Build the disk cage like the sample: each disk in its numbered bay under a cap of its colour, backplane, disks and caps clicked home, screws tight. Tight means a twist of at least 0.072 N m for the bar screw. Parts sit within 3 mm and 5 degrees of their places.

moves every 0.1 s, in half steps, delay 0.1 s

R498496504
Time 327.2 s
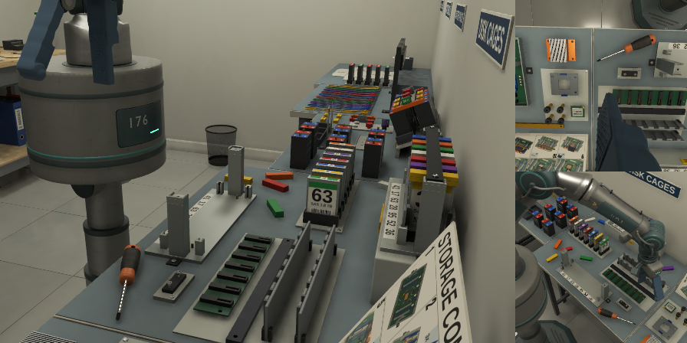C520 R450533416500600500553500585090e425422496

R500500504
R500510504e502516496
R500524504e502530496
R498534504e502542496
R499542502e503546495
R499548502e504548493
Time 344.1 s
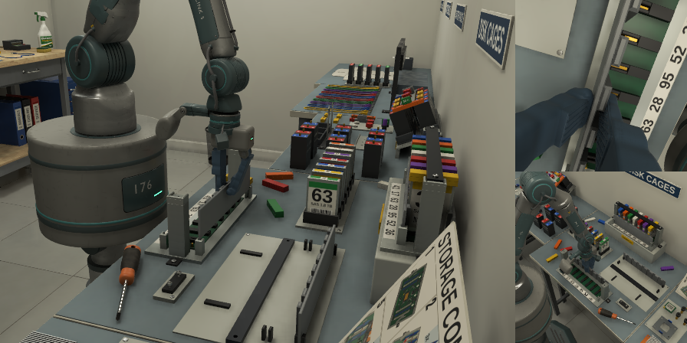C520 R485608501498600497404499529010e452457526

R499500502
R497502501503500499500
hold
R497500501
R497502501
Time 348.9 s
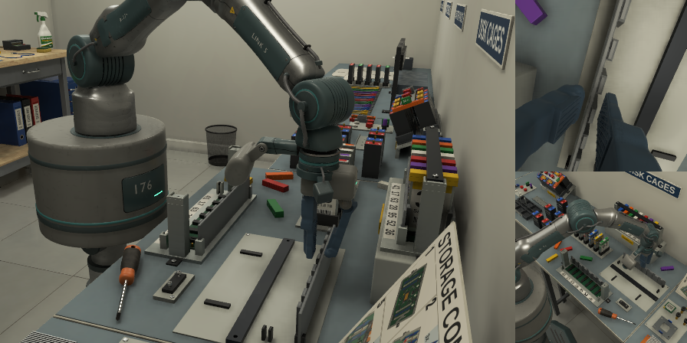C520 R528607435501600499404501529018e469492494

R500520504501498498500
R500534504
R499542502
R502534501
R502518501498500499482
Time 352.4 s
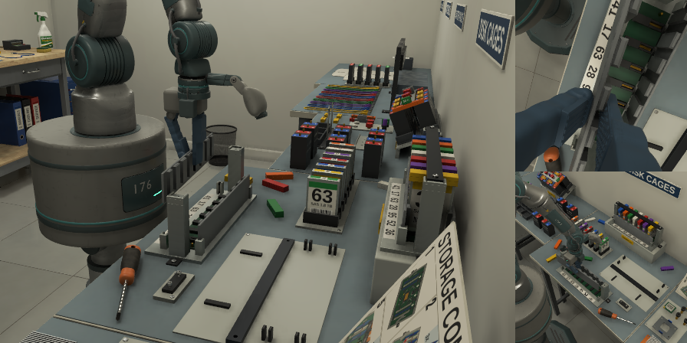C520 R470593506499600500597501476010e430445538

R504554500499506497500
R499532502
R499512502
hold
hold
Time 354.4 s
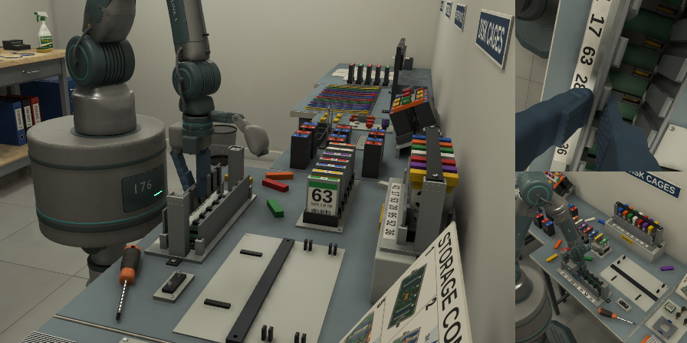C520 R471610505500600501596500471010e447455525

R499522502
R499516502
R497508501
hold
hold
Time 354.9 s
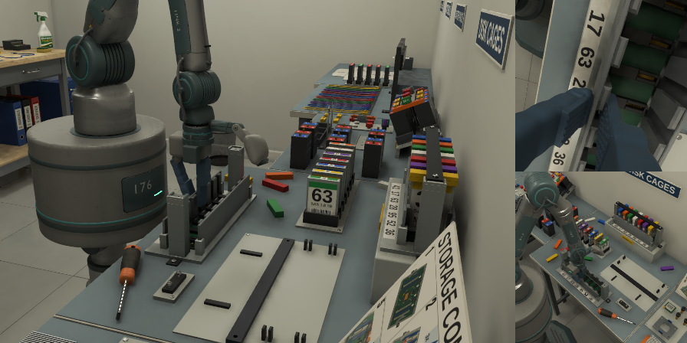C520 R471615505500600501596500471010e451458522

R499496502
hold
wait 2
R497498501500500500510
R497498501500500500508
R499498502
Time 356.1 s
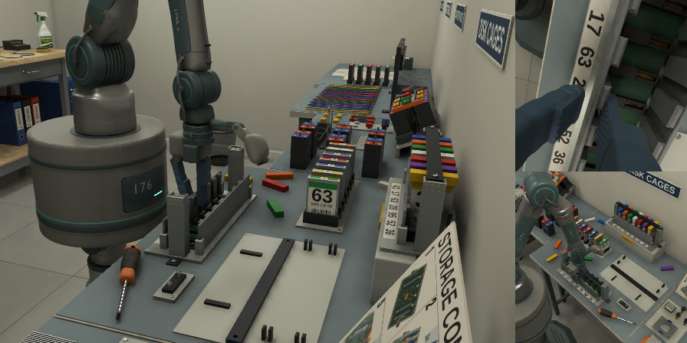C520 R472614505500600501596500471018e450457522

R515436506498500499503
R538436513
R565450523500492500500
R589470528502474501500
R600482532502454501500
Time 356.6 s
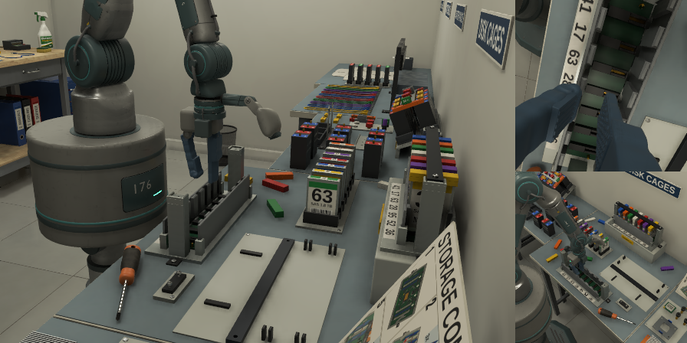C520 R480600508500600500596500473021e443451532

R600486532500430500500
R598484533501412498500
R594484531502406496500
R594486531501404498500
R594488531501402498500
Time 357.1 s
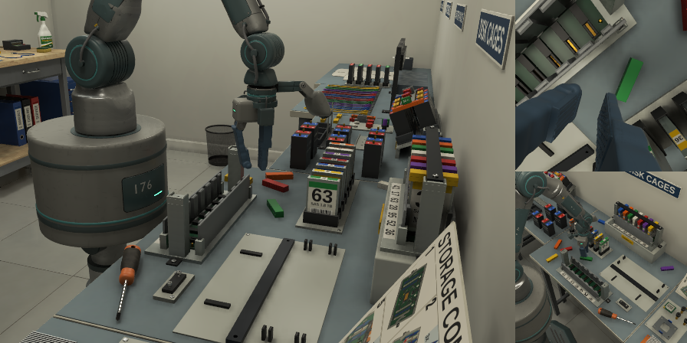C520 R507596516499600500592501538021e454455538

R595486530501406498500
R595484530501418498500
R597486530501436498500
R596490532501462498500
R583496527501482498500
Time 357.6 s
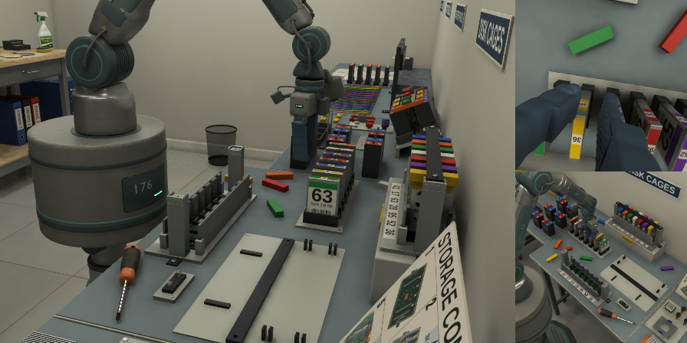C520 R534593524500600500537501593021e467462542

R554504517
R528508508
R508504502
hold
R496496500500500500500
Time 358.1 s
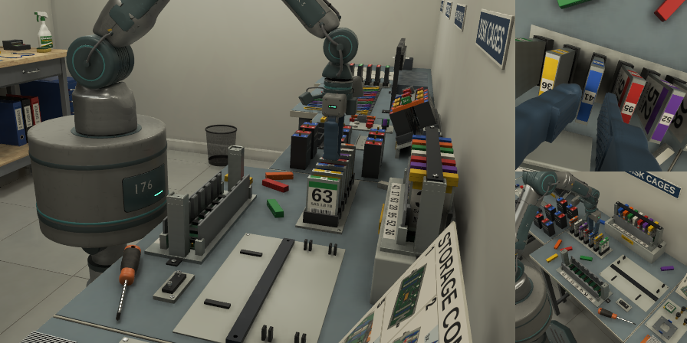C520 R548594528500600500529500596021e475468543

hold
R498498499
R497502496
R494508495
R495520493
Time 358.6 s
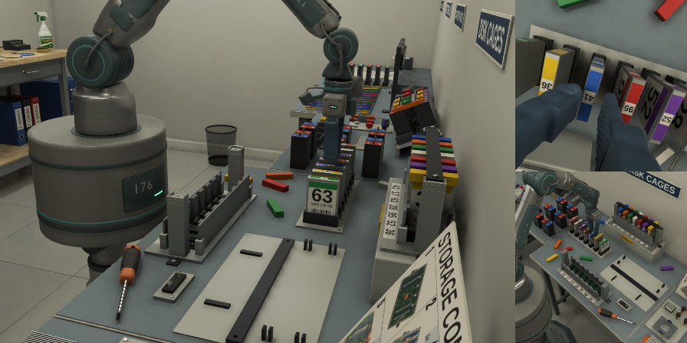C520 R548594528500600500529500596021e475468543

R496538495
R496544495
R496532495
R496516495501500498479
hold
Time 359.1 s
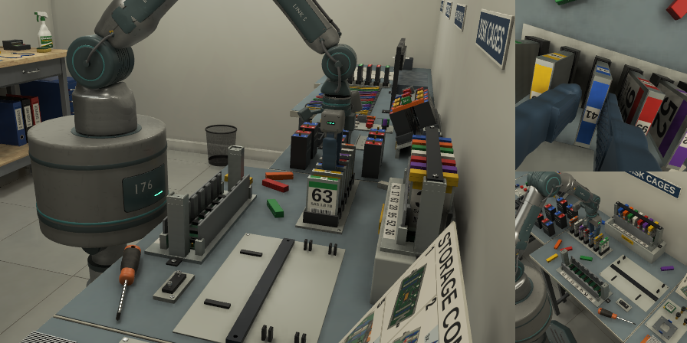C520 R547603527499600500529500596021e479473542

hold
hold
hold
hold
R498492499
R498478499
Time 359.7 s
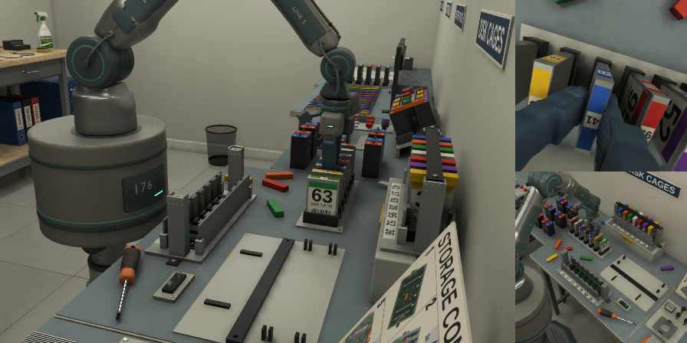C520 R547604526500600500529500596014e479473541

R496456500
R493430501
R479422505
R453436512
R425458517
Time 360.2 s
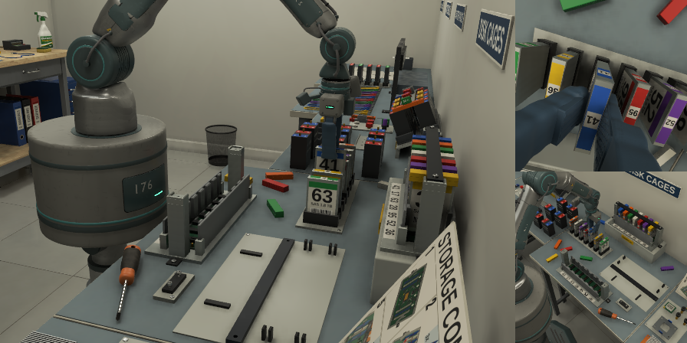C520 R545592527500600500529500596014e472466543

R402476519
R389488514
R383492509
R383492504
R382492501
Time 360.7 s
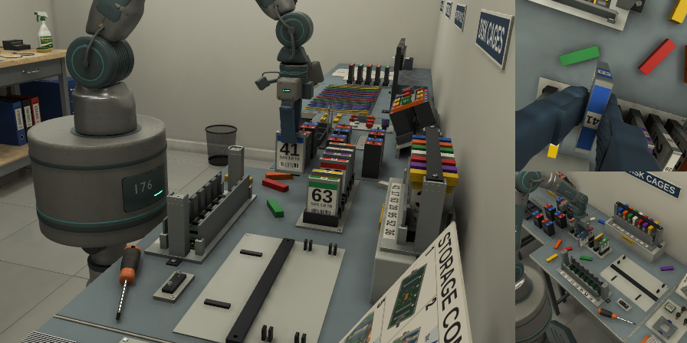C520 R520586531501600500529500596014e454453546

R385492501
R391496502
R409502502
R439510500
R469510499
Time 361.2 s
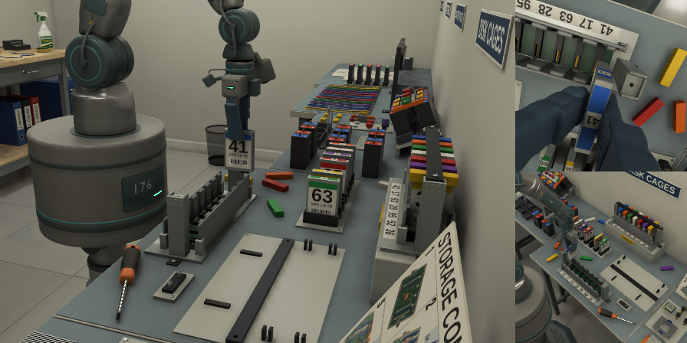C520 R491585532501600500529499596014e435445549

R488504501
hold
hold
hold
hold
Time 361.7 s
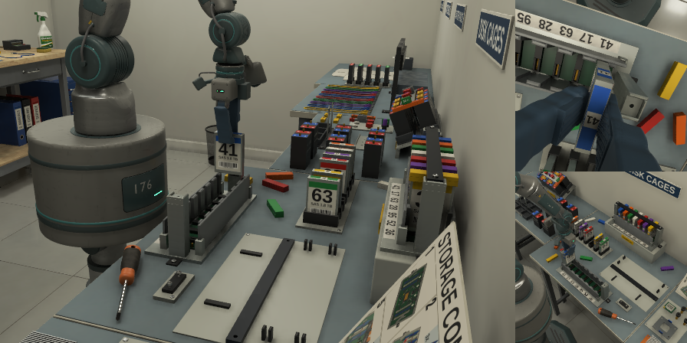C520 R487587532500600500529500596014e434445549

hold
R496498498
R497498496
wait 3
R498502504
R497508505
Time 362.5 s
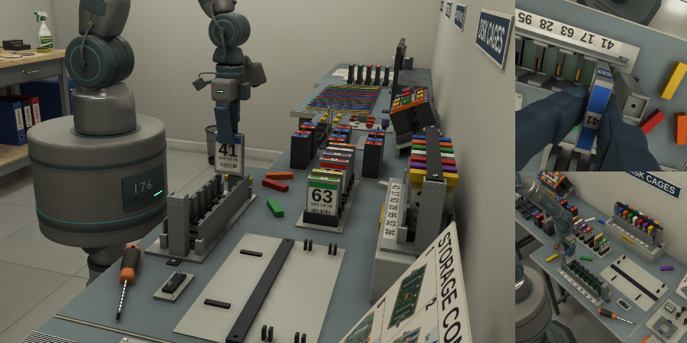C520 R487587531500600500529500596014e434445548

R495516504
R496522503
R499528502
R497530501
R498528499
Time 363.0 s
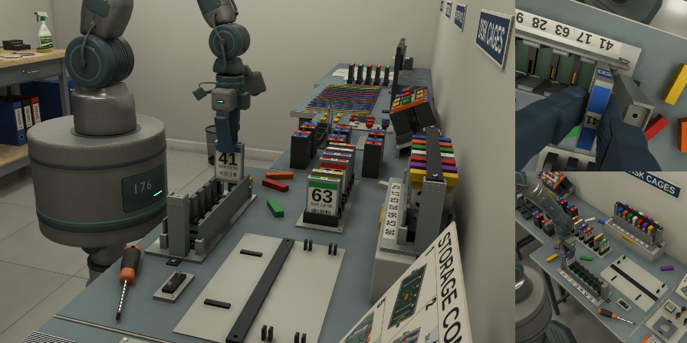C520 R487594532500600500529500596014e439447547

R498528499500500500500
R497528501
R497528501
R497524501
R497518501
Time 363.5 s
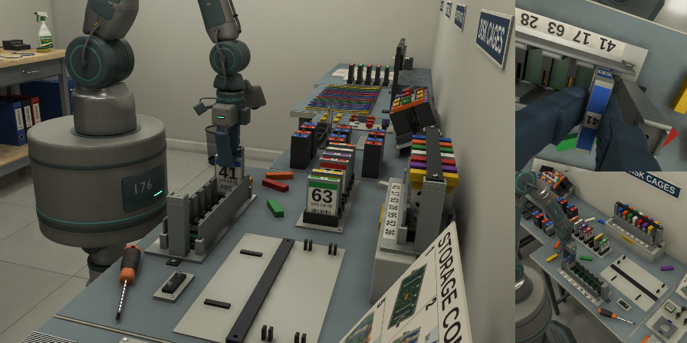C520 R487602532500600500529500596014e448450544

R497516501
R497516501
R497510501
R497502501
R497500501
hold
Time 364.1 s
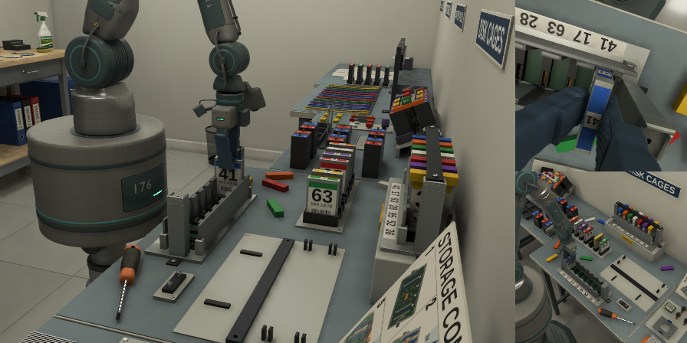C520 R487603532500600500529500596014e449451544

hold
R497496501500500500500
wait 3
R497498501500500500510
R497498501500500500507
hold
hold
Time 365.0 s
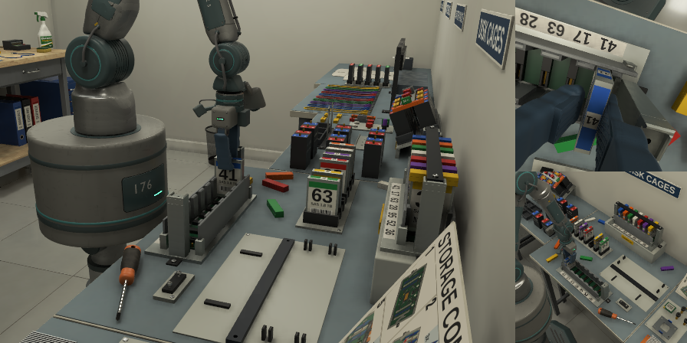C520 R487603532500600500529500596024e449451544

R497496501
R499492502
R498478504
R498454504
R503432506
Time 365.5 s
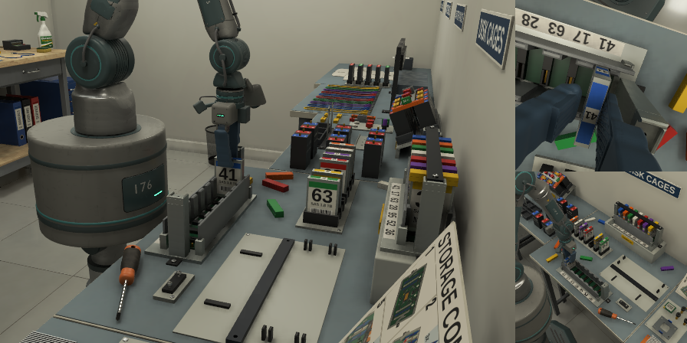C520 R487600533500600500529500596021e447450545

R515424510502500501500
R536436521
R567464535
R591488550
R605502557
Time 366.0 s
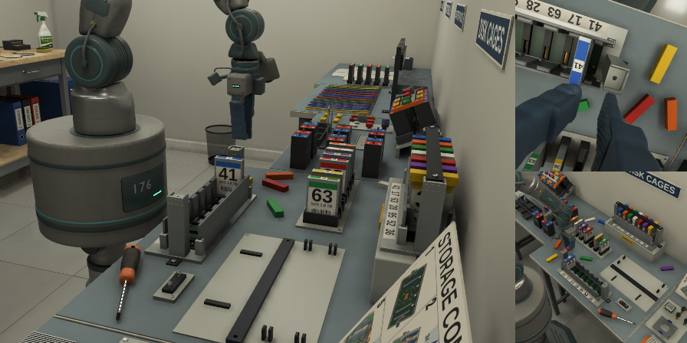C520 R498585538500600500529500596021e438446550

R608506561
R606508560
R607510558
R609510559
R609508559501498498500
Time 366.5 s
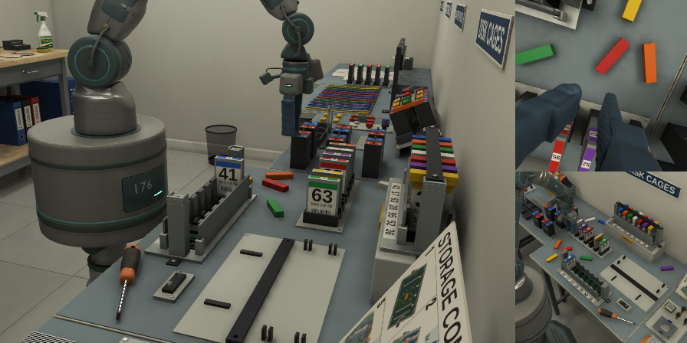C520 R528588554499600500529501596021e458455555

R609508559
R604510556501500498500
R595514552
R578516541
R548518525
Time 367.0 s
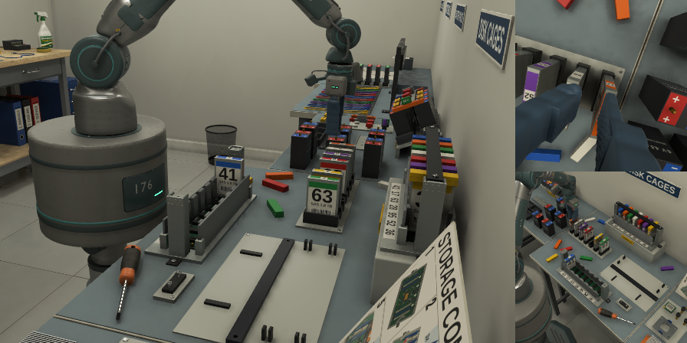C520 R556591569498600500529501596021e477469563

R521514511
hold
hold
hold
R498498499
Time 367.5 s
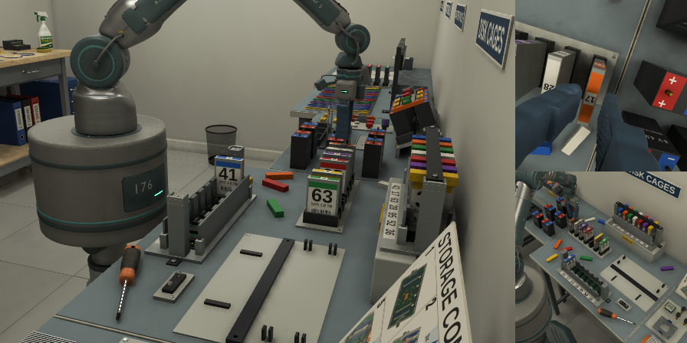C520 R561594572499600500528500596021e482475564

R498502499
R497512496498500499500
R497524496
R497538496
R497542496501500498500
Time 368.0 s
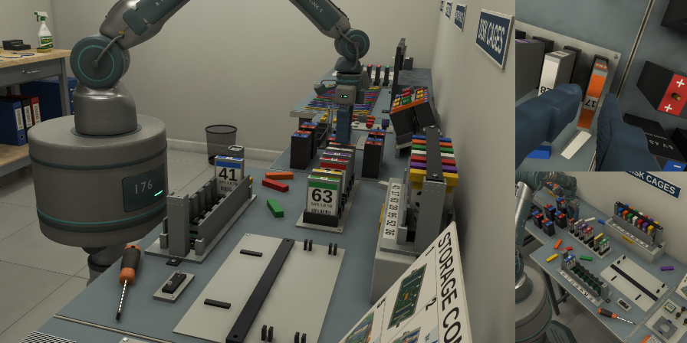C520 R561598571499600499528501596021e483476565

R496532495
R496514495501500498479
hold
hold
hold
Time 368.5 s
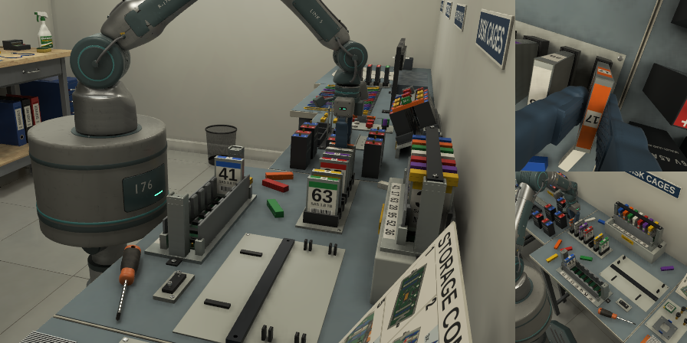C520 R561604570500600500528500596015e486479564

R498492499
R498478499
R497456501
R493428501
R480410503
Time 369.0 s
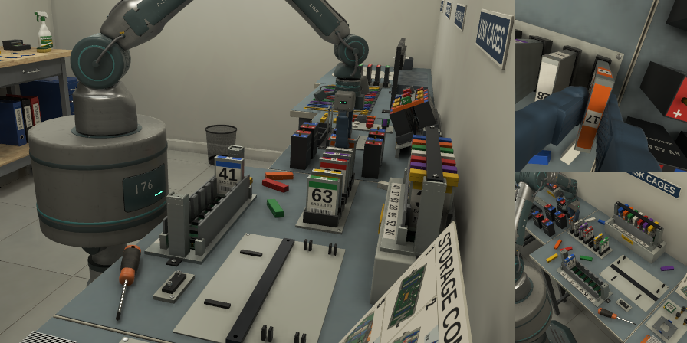C520 R561599570500600500529500596014e484477564

R456408511
R433414508
R414424491
R406440464
R407462431499502502500
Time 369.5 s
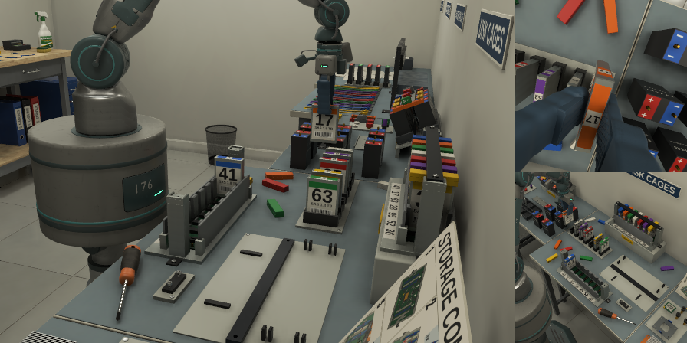C520 R545577570501600500528500596014e467461563

R410480408
R413492398
R412496395
R412498395
R412500395
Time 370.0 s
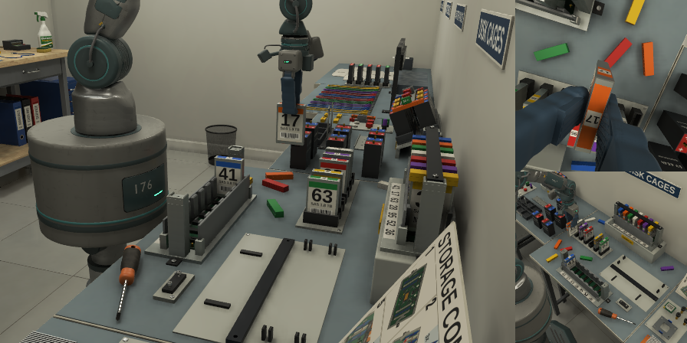C520 R522573546501600500529500596014e448449554

R412502395
R411508404
R408522422
R409534450
R412546483
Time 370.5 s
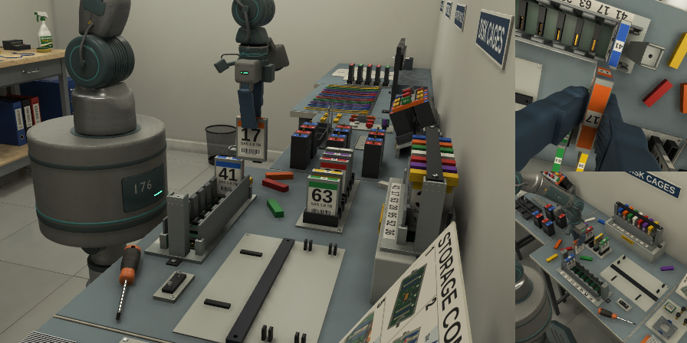C520 R498577522501600500529499596014e435445547

R424548503
R451538508
R477524506
R492510503
hold
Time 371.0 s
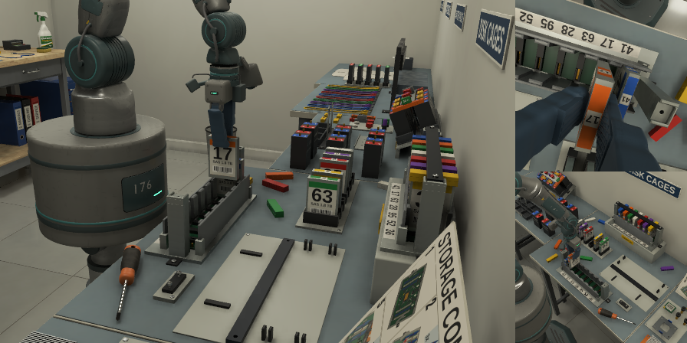C520 R485587523500600500529500596014e433445546

hold
hold
R497502501
R496508503
R498518504502498501500
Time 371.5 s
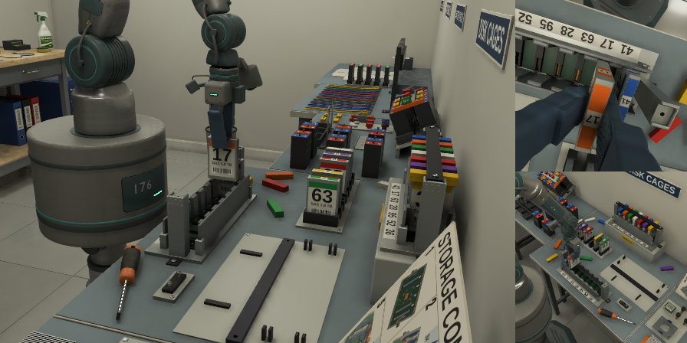C520 R484588523500600500529500596014e434445545

R498524504
R500528500
R497528501
R497528501
R497528501
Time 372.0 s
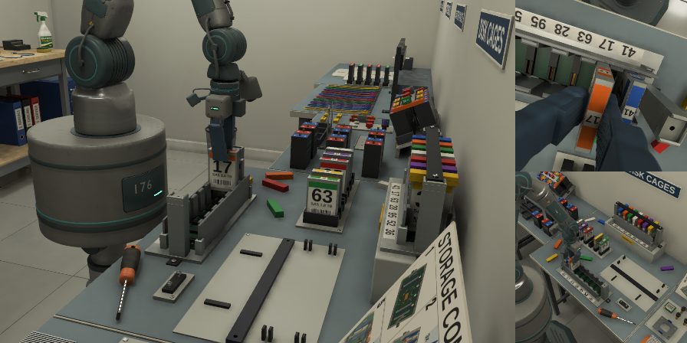C520 R484596523499600501528500596014e440448542

R498528499
R498526499
R497524501
R497520501
R497516501
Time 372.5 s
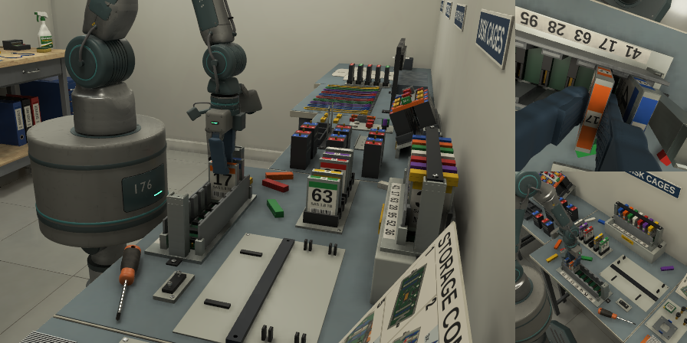C520 R484603523500600500528500596014e448451539

hold
R497508501
R497502501
R497500501
hold
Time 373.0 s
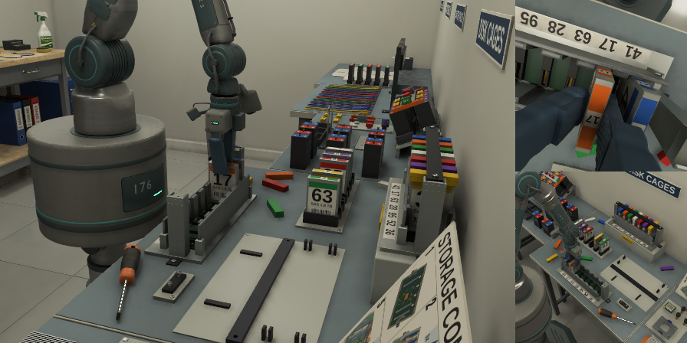C520 R484603523500600500528500596014e448451539

hold
R497496501500500500500
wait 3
R497498501500500500510
R497498501500500500507
hold
hold
R497496501
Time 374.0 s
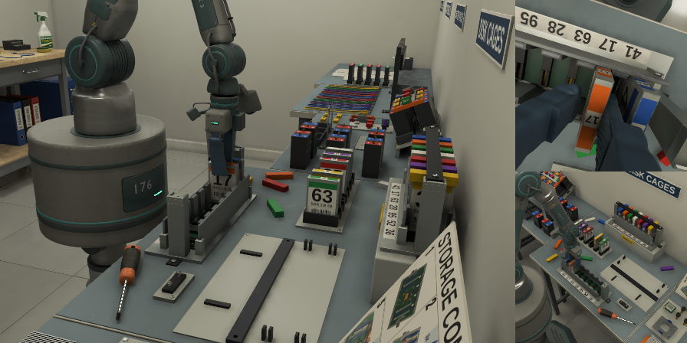C520 R484603523500600500528500596021e448451539

R499492502
R498480504
R498456504
R502438501
R513432498
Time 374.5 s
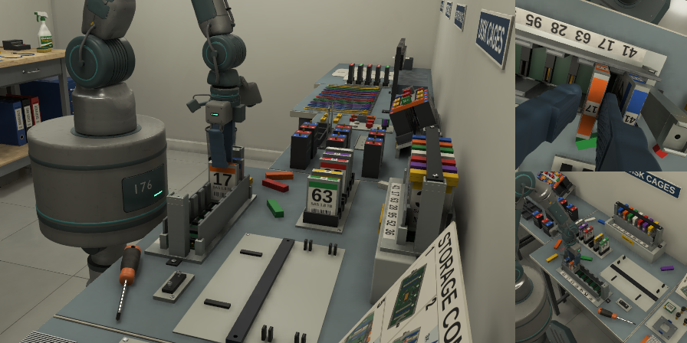C520 R485596523500600500528500596021e443449541

R534442491
R562466481
R585490472
R595504469
R597506470
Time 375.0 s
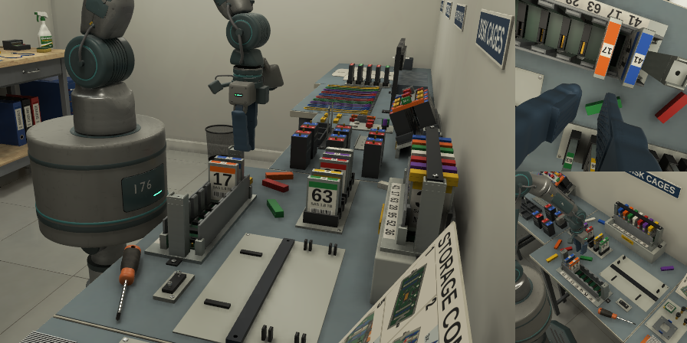C520 R500587518499600500528500596021e442448543

R597506470
R598506468
R598506468
R594508470
R586512473
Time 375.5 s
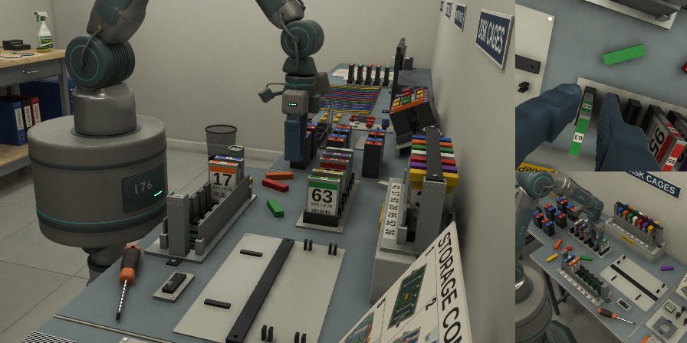C520 R527590510499600500528500596021e460459536

R568514477
R541514486
R517510493
R503504499
hold
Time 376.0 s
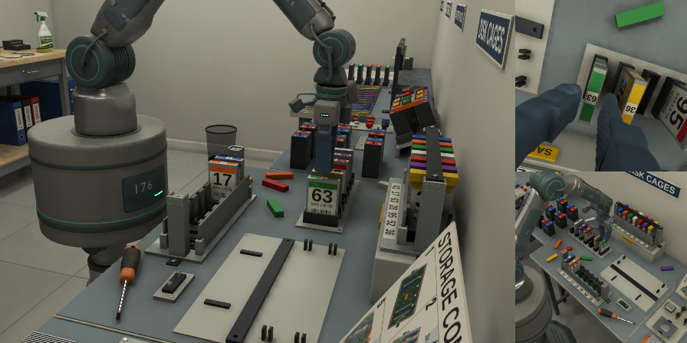C520 R540594505499600500528500596021e471468532

hold
R496508498
R496522498498502499500
R496536498
R496544498
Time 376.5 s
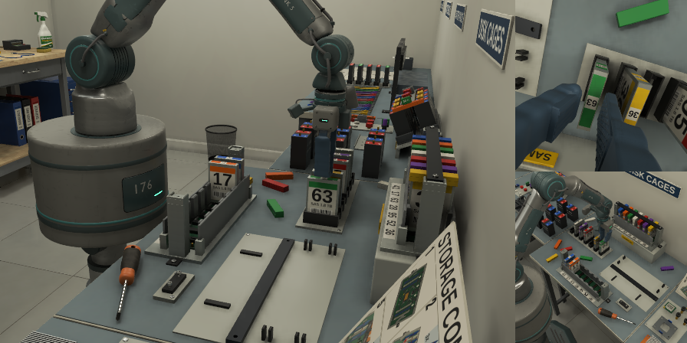C520 R540597505500600499529501596021e472469532

R496536495
R498518495
R496506498
hold
hold
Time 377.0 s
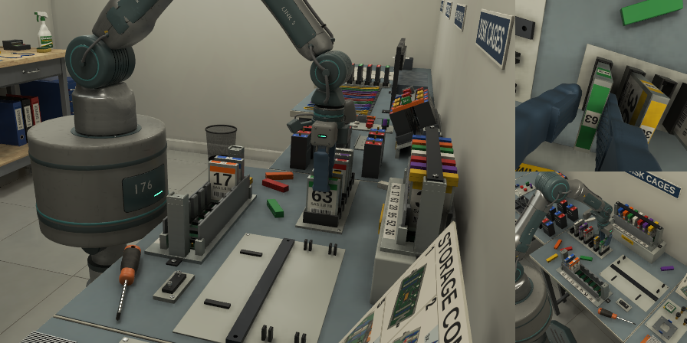C520 R540604505500600499529501596021e475473530

R498496499500500500479
hold
hold
hold
hold
hold
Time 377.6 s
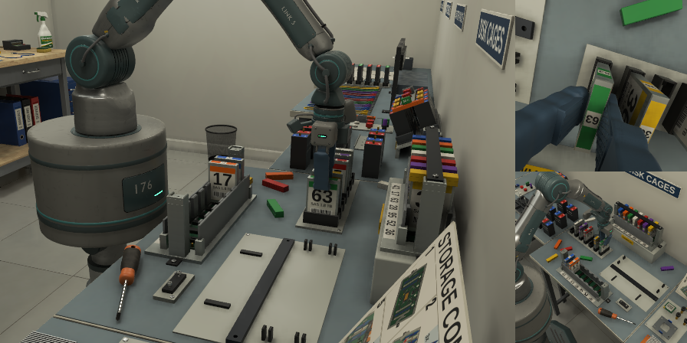C520 R540604505500600500529500596014e476473530

R498494499
R498482499
R497464501
R493440501
R485424503
R462430512
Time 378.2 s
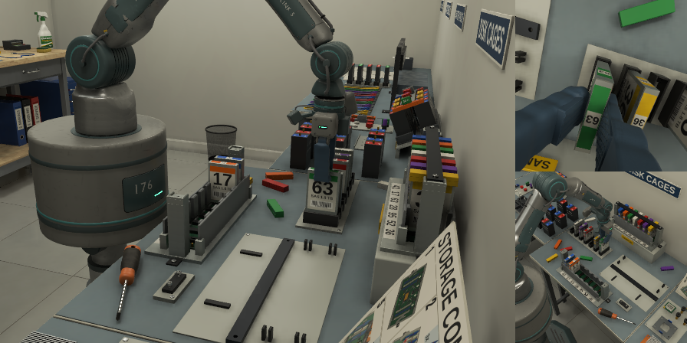C520 R540598505500600499529501596014e472469532

R436450518
R409472522
R393484523
R385490517
R385492505
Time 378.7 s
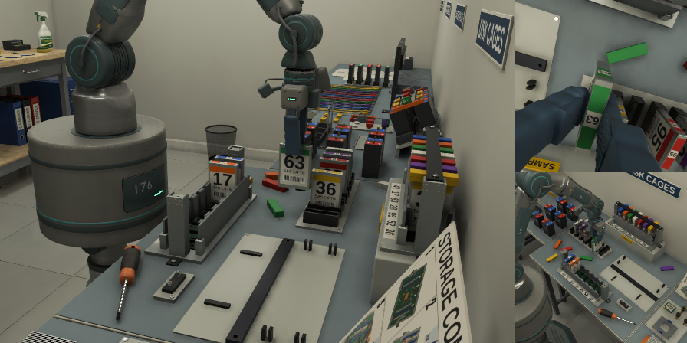C520 R521586509501600499529501596014e456456537

R383492500
R385492501
R393496510
R405500518
R433506517
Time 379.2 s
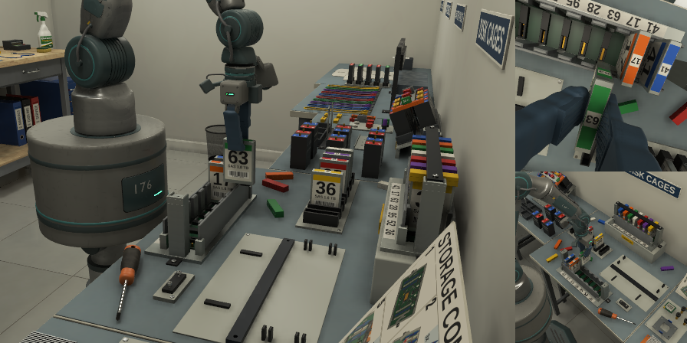C520 R491585511501600500529500596014e437447541

R462510512
R487508504
hold
R497496501
hold
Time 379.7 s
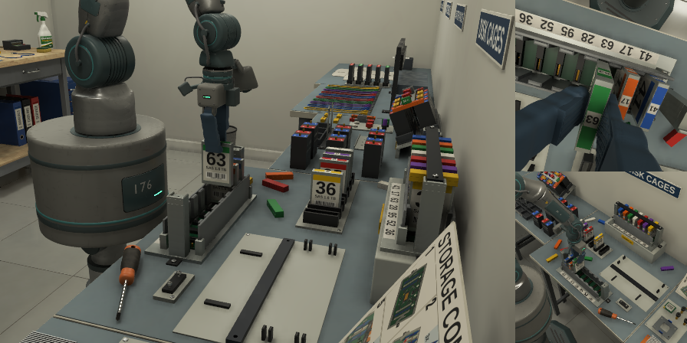C520 R482587514500600500529501596014e433445542

hold
hold
R499502502
R499510502
R499518502
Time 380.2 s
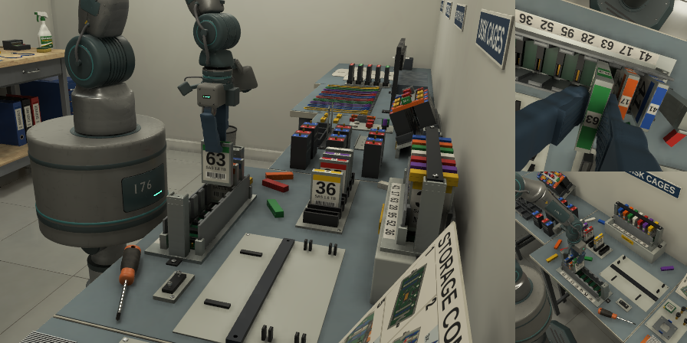C520 R481587514500600500529501596014e433445542

R499524502503500499500
R497526501
R497528501500500500500
R497528501
R499528502
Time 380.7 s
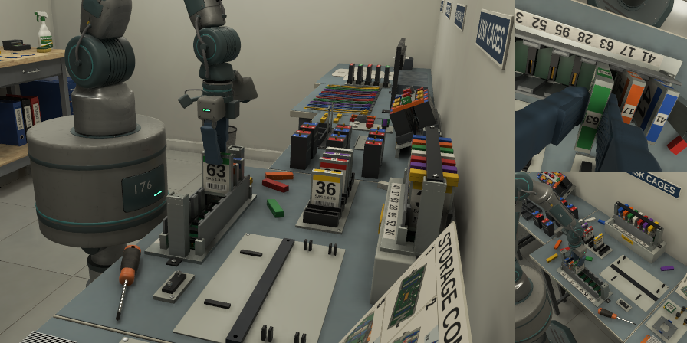C520 R481594514500600501529499596014e439448538

R499528502
R497528501
R497524501
R497518501
R497516501
